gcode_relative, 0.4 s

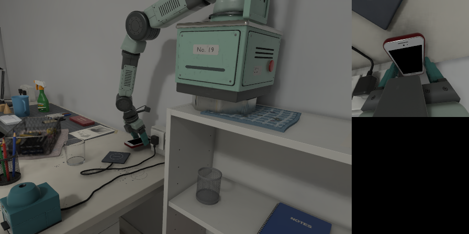R 452 -58 43, -3 -40 -91, 100 -8 0, 72. Camera -335 629 462, 62 -74 -27, -76 -65 5

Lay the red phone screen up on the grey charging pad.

G91 G1 X-5.9 Y80.7 Z24.1 A0.1 B-0.3 C-5.1 S61.8
